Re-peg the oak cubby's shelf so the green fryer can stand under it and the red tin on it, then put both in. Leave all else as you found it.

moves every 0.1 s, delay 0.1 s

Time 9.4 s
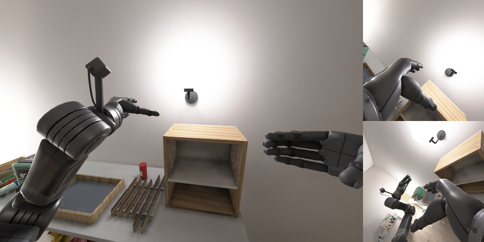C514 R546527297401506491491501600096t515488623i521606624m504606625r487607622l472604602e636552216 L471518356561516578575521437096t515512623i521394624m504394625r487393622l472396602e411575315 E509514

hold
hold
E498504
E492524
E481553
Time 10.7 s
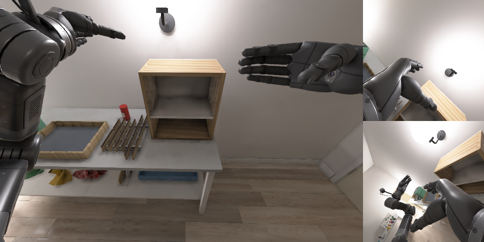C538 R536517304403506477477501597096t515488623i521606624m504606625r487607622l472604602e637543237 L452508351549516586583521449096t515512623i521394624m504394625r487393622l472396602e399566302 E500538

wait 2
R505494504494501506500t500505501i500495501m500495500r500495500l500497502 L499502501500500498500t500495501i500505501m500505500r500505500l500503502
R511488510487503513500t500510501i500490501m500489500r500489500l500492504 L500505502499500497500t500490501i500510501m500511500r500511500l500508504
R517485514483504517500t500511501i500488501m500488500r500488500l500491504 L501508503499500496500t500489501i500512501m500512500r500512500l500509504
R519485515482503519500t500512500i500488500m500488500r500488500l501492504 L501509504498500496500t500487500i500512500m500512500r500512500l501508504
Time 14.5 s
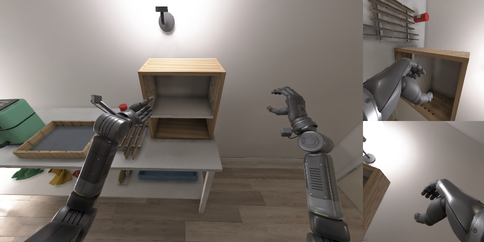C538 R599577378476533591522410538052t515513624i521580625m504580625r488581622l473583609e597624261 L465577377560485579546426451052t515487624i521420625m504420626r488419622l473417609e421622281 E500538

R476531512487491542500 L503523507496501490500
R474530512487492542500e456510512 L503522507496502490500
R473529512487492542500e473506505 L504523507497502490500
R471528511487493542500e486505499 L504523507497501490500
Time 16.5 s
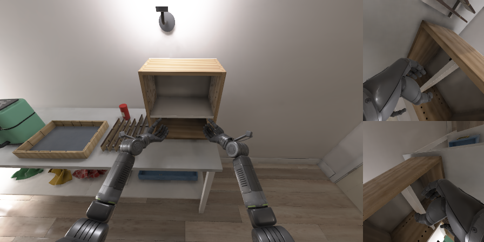C538 R539620393448465578505590544052t515513624i521580625m504580625r488581622l473583609e567632268 L473620393550467580487406469052t515487624i521420625m504420626r488419622l473417609e432630272 E500538

R476508498489499516500 L501508502499500496500
R477507498490499514500 L501505501499500497500
R485504498494499509500 L501502500
hold
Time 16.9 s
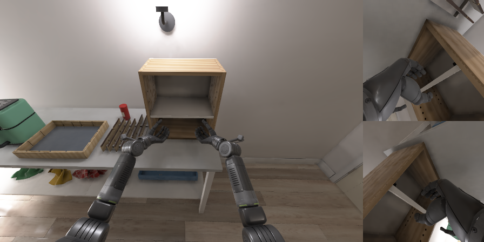C538 R530623392454466582485594531052t515513624i521580625m504580625r488581622l473583609e561633269 L474623394549465580482406471052t515487624i521420625m504420626r488419622l473417609e432630272 E500538

L500499499
R501499499500500500500
hold
hold
hold
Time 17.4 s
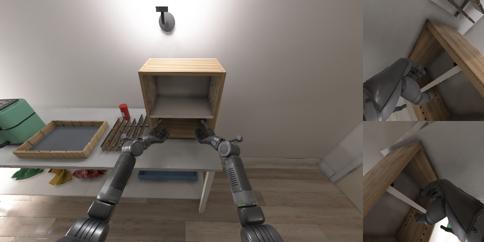C538 R529624392455466582484594530052t515513624i521580625m504580625r488581622l473583609e559633269 L474623394549465580482406471052t515487624i521420625m504420626r488419622l473417609e432630272 E500538

R500497498 L500498499
hold
hold
hold
R500498508t500503500i500497500m500498500r500497500l500496500 L501497508t500497500i500503500m500503500r500503500l500502500
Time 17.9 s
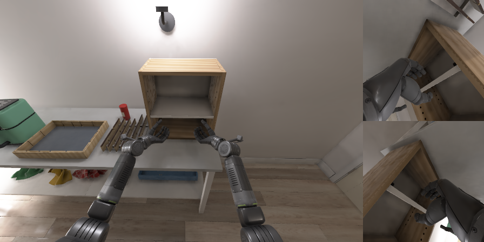C538 R529623392455466582484594530052t515513624i521580625m504580625r488581622l473583609e559633269 L474623394549465580482406471052t515487624i521420625m504420626r488419622l473417609e432630272 E500538

R501497518t500505500i500495500m500496500r500495500l500494500 L501496517t500495500i500505500m500505500r500505500l500504500
R501495527t500505500m500496500r500495500l500494500 L501495526m500505500r500505500
R502496530t500505500i500495500m500496500r500495500l500494500 L501496529t500496500i500505500m500505500r500505500l500504500
R501495530t500504500i500495500m500496500r500495500l500494500 L502494530t500496500i500505500m500505500r500505500l500504500
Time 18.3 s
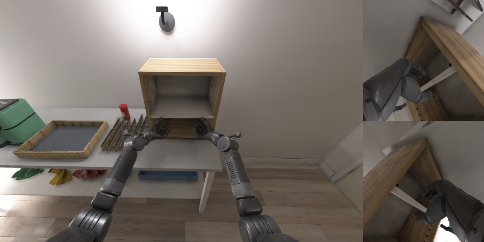C538 R530622400455466582484594530043t515518624i521576625m504576625r488576622l473576609e559630274 L474622402549465580482406471043t515483624i521425625m504425626r488424622l473421609e433627278 E500538

R501495529t500504500m500496500r500495500l500494500 L502494529500501501500m500505500r500505500l500504500
R501495525500501501500t500504500i500496500m500496500r500495500l500495500 L501495525t500497500i500504500m500505500r500505500l500504500
R502496521t500504500i500496500m500496500r500495500l500495500 L500495521t500496500i500504500m500505500r500505500l500504500
R501497512t500504500i500496500m500496500r500495500l500496500 L501497512i500504500m500505500r500505500l500504500
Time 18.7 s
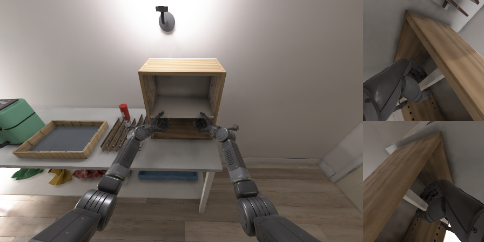C539 R530621411455465583483594530033t515523624i521570625m504572625r488570622l473569609e559622285 L475621413550466580482406471034t515479624i521430625m504431626r488430622l473426609e436619288 E500538

Rt500504500i500496500m500496500r500495500l500495500 Lt500496500i500504500m500506500r500505500l500504500
Rt500505500i500496500m500496500r500495500l500496500 Lt500496500i500504500m500506500r500505500l500505500
Rt500505500i500496500m500496500r500495500l500496500 Lt500496500i500504500m500506500r500505500l500505500
Rt500505500i500496500m500496500r500495500l500496500 Lt500496500i500504500m500501499r500505500l500505500
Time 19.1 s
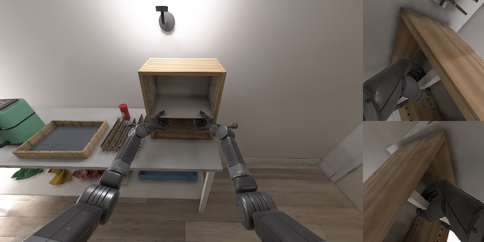C539 R530621413456465583483594530023t515528624i521565625m504566625r488564622l473564609e558620288 L475620415550466580482406471024t515474624i521435625m504437626r488436622l472431609e437616291 E500538

Rt500505500i500495500m500496500r500494500l500496500 Lt500496500i500504500m500500499r500505500l500505500
Rt500505500i500501500m500496501r500500499l500496500 Lt500496500i500505500r500506500l500506500
Rt499500500i500501500m500496501r500501499l500496500 Lt500496500i500499500r500500499l500506500
Rt501510497i500494498m500498499r500497499l500499500 Lt500496500i500499500r500499499l500506500
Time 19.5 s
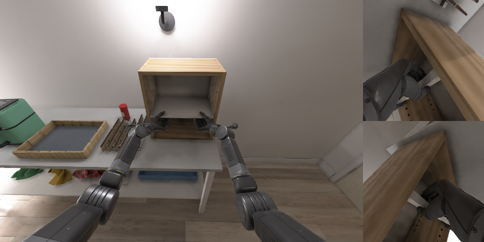C539 R530621413456466583484594530017t515532625i521563626m504563626r487562622l472559609e558620287 L475621415550466580482406471017t515470624i521439626m504437625r487440623l472438610e437616291 E500538

Rt504532486i499481494m500492496r500496499l500501500 Lt501490497i500507498m500503499r500504499l500503500
Rt507548470i499472487m501486492r501493498 Lt504470486i499521492m500510496r501505498
Rt509551465i498469485m501483492r501491497 L500497499t507454471i498531485m501516493r501509497
Rm501483492 Lt508451466i498532483m501516492r501510496
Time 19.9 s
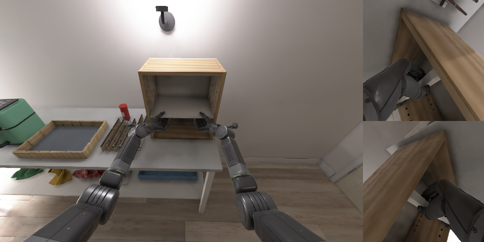C539 R530621413456466583484594530012t515535624i520561625m504562625r488561622l472559609e558620288 L475621415550466580482406471013t515466623i521439625m504438625r488440622l472442610e437616291 E500538

R500498499 L500497498t508451467i498532483m501516492l500501500
R500498499
Lm500517492
Li498533483
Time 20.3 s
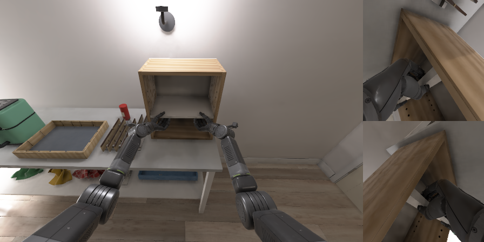C539 R530621413455467583485595529011t516535623i522561625m505562625r487561622l472559609e558619288 L475620415550467580484406472011t515465623i521439625m505438625r487440622l472443610e437616291 E500538

R500496495 L500496495
R500492489 L500492488e493507492
R500490478e504514483 L499489478
R500488467e505519475 L499487466
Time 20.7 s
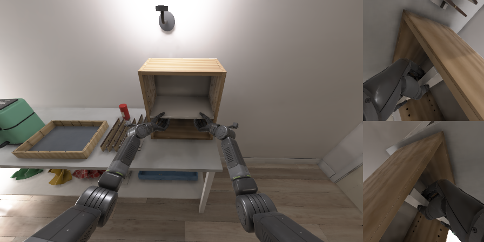C539 R530620411455468583485595528012t516536623i522562625m505563625r487561622l472559609e558621286 L475620412550468581484405472012t515465623i521439625m504438625r487440622l472443610e436617289 E500538

R499487456 L499487456
R499487450t507548466i497469484m499482491r501490496 L499487449
R499488447 L499487447
R499489446 L499488446
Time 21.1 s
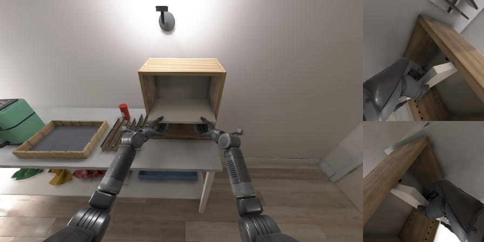C539 R530617394455468584485595528011t515536623i522562625m504563625r487561622l472559609e559630274 L474616396550468581484405472012t515465623i521439625m504438625r487440622l472443610e432626278 E500538

R499489446e502518458 L499489447e491519458
R499488447 L499489447e491516458
R499488447 L499489446e492514457
R499488446 L499488446e496513455
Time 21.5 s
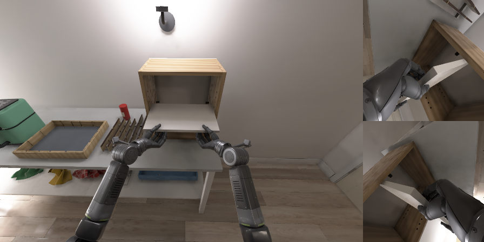C539 R529614374455468584485595528011t515536623i522562625m502563625r487561622l472559609e558637258 L474613375550468581484405473012t515465623i521439625m504438625r487440622l472443610e429634262 E500538

R499488446 L499489446e508513453
R499488446 L498489446e510511451
R499480454 L499481455e506507463
R499466468 L499467468e501502485
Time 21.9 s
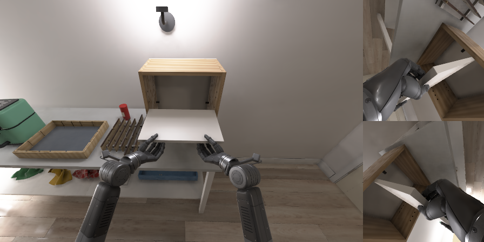C538 R528611353455468584485595528011t515536623i522562625m502563625r487561622l472559609e558640241 L473610355550468581484405473012t515465623i521439625m504438625r487440622l472443610e431639245 E500538

R499453483 L499453483e502499511
R500446495 L499447495e502497529
R500444500 L500444501e507494541
R501443502t508548468 L501444502e519492546
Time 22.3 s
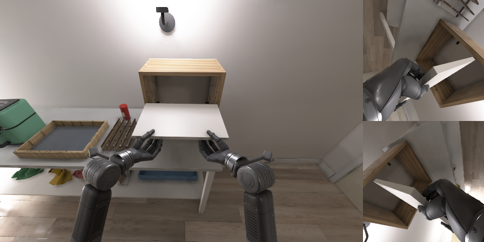C538 R528593347455468583485595528011t515536623i522562625m502563625r487561622l472559609e556640243 L473593348550468580484405472012t515465623i521439625m504438625r487440622l472443610e432639247 E500538

R501442500e499486555 L501442501e530489550
R501441499e493480558 L501442499e537484553
R501442499e481474557 L501442499e538477554
R500441499e471468556 L500442499e538470554
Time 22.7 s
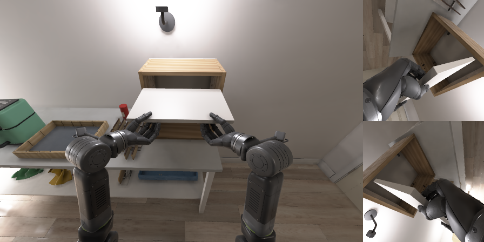C538 R528572347455468584485595528012t515536623i522562625m502563625r487561622l472559609e554634265 L473572348550468580484405472012t515465623i521439625m504438625r487440622l472443610e440634267 E500538

R500443502e471462553 L500444502e534464552
R500445506e476459549 L500446507e528460548
R501457518e488465538 L501457518t508453468i498533482e515466537
R501475534i498468484m503481490e504480522 L502475534e497480521
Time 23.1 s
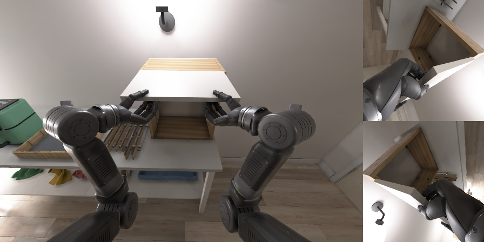C539 R528552348455468583485595529012t515536623i522561625m502563625r487561622l472559609e545620287 L473551350550468580484405472012t515465623i521439625m504438625r487440622l472443610e453619288 E500538

R501491547e516491512 L502491547e484491511
R501496552e520494509 L502497552e479493508
R501497552m499482491e521492510 L501498552e483491509
R502497552e520489511 L502498552e491489510
